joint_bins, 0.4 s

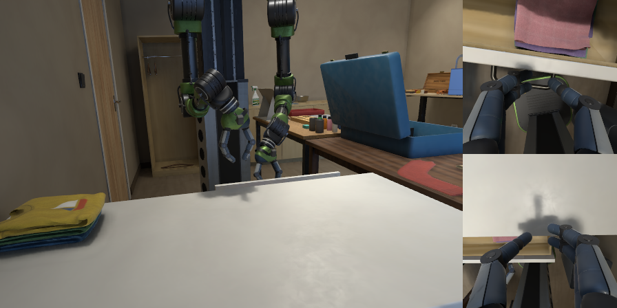R joints 11 -10 119 40 -98 98, 429 -217 922, 13 -3 -99, -21 -98 0, 24, tips 0 -21 146, 12 20 147, -12 20 146. L joints -42 -24 99 39 -44 90, 287 -1 747, 34 -8 -94, -23 -97 0, 24, tips 0 22 145, 12 -20 147, -12 -20 146. Torso joints 700. Base. Camera 1216 -645 1149, -86 44 -24, 47 88 -4

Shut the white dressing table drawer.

128 128 128 128 128 128 50 128 128 128 128 128 128 128 128 128 141 143 116 134 122 110 50 128 128 128 128 128 128 128 128 128 128 128 128 128
